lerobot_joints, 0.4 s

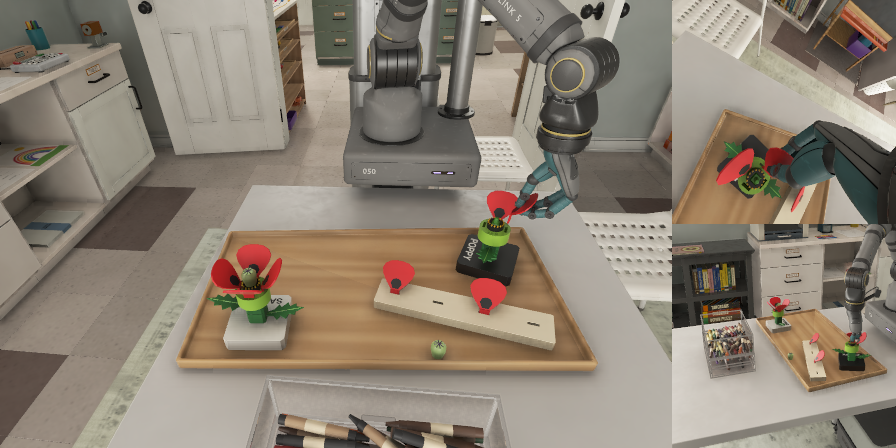R joints -8 27 31 100 -16 55 -23, 382 216 148, -22 -54 -82, 30 76 -58, 0, tips 13 35 104, 17 45 105, 3 45 105. Torso joints 500. Base. Camera 951 7 518, -80 -13 -59, -13 99 -5
{"j1.pos": -8.2, "j2.pos": 27.4, "j3.pos": 31.3, "j4.pos": 100.3, "j5.pos": -15.7, "j6.pos": 55.4, "j7.pos": -22.8, "grip.pos": 0, "thumb_x.pos": 12.8, "thumb_y.pos": 34.7, "thumb_z.pos": 103.8, "index_x.pos": 17.3, "index_y.pos": 44.9, "index_z.pos": 105.1, "middle_x.pos": 3.4, "middle_y.pos": 44.9, "middle_z.pos": 104.8, "t1.pos": 499.7, "forward.pos": 0.0, "left.pos": 0.0, "turn_left.pos": 0.0}

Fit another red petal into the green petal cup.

{"j1.pos": -4.9, "j2.pos": 26.9, "j3.pos": 32.7, "j4.pos": 103.5, "j5.pos": -13.3, "j6.pos": 50.7, "j7.pos": -27.7, "grip.pos": 1, "thumb_x.pos": 14.7, "thumb_y.pos": 46.2, "thumb_z.pos": 99.6, "index_x.pos": 16.7, "index_y.pos": 37.5, "index_z.pos": 101.9, "middle_x.pos": 3.7, "middle_y.pos": 40.6, "middle_z.pos": 102.8, "t1.pos": 499.7, "forward.pos": -0.1, "left.pos": 0.0, "turn_left.pos": 0.0}
